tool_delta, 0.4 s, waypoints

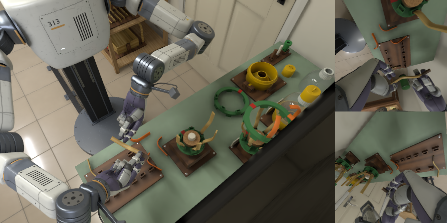R -81 623 241, 54 -4 84, 1 100 4, 0, tips 15 40 124, 24 52 125, 6 53 124, -10 43 56, -22 42 51. L -137 634 312, -51 19 -84, -3 -98 -21, 17, tips 15 -31 124, 24 -63 126, 6 -63 125, -10 -40 66, -21 -39 60. Base. Camera 812, 0 85 53, 100 0 0

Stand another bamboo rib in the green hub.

R500500500t510551462i491469480m498474481r500500500l500500500 L500500517500500500499t499500499i500500500m500500500r500500499l499500499 B500500500
